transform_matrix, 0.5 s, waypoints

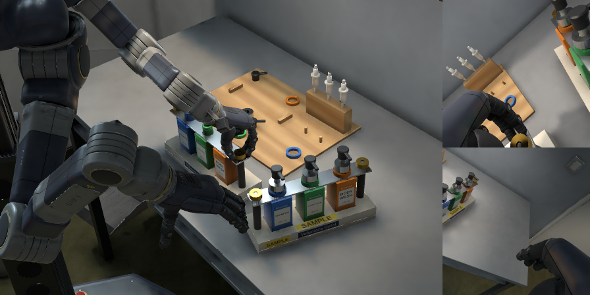R 271 -522 383, 0 0 -100, 98 20 0, 96, tips 15 -12 123, 21 106 124, 4 106 125, -13 107 122, -28 104 102. L 420 -66 143, 0 0 -100, -93 -36 0, 23, tips 14 -27 125, 24 -65 126, 6 -65 126, -10 -40 66, -21 -40 59. Base. Camera 212 -1287 1160, 11 77 -63, 98 -19 -7
right matrix: -0.197 0.980 -0.003 0.271 0.980 0.197 0.005 -0.522 0.005 -0.002 -1.000 0.383; gripper: 0.096; thumb: 0.015 -0.012 0.123; index: 0.021 0.106 0.124; middle: 0.004 0.106 0.125; ring: -0.013 0.107 0.122; little: -0.028 0.104 0.102
left matrix: 0.356 -0.934 0.001 0.420 -0.934 -0.356 -0.002 -0.066 0.003 0.000 -1.000 0.143; gripper: 0.023; thumb: 0.014 -0.027 0.125; index: 0.024 -0.065 0.126; middle: 0.006 -0.065 0.126; ring: -0.010 -0.040 0.066; little: -0.021 -0.040 0.059
base: 0.000 0.000 0.000

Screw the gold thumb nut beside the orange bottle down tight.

right matrix: -0.197 0.980 -0.002 0.271 0.980 0.197 0.004 -0.522 0.004 -0.001 -1.000 0.384
left matrix: 0.092 -0.996 -0.006 0.419 -0.996 -0.092 0.011 -0.064 -0.011 0.005 -1.000 0.142; gripper: 0.005; thumb: 0.017 -0.042 0.121; index: 0.023 -0.059 0.124; middle: 0.005 -0.058 0.123; ring: -0.010 -0.040 0.063; little: -0.021 -0.040 0.056
